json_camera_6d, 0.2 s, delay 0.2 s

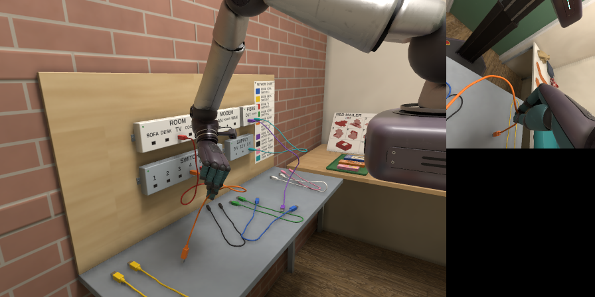R -32 119 676, -24 97 4, 56 18 -81, 0, tips 15 42 125, 17 52 126, 6 45 63, -10 43 56, -22 41 51. Base. Camera 1278, -4 -97 -24
{"arm": {"position": [-0.032, 0.119, 0.676], "rotation": [0.793, 0.174, 0.584, 0.558, 0.176, -0.811], "gripper": 0.000, "thumb": [0.015, 0.042, 0.125], "index": [0.017, 0.052, 0.126], "middle": [0.006, 0.045, 0.063], "ring": [-0.010, 0.043, 0.056], "little": [-0.022, 0.041, 0.051]}, "base": [0.000, 0.000, 0.000]}

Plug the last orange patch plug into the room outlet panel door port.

{"arm": {"position": [0.033, 0.151, 0.699], "rotation": [0.793, 0.178, 0.582, 0.556, 0.176, -0.812], "gripper": 0.000, "thumb": [0.017, 0.069, 0.114], "index": [0.021, 0.026, 0.114], "middle": [0.006, 0.045, 0.063], "ring": [-0.010, 0.043, 0.056], "little": [-0.021, 0.041, 0.051]}, "base": [0.000, 0.000, 0.000]}
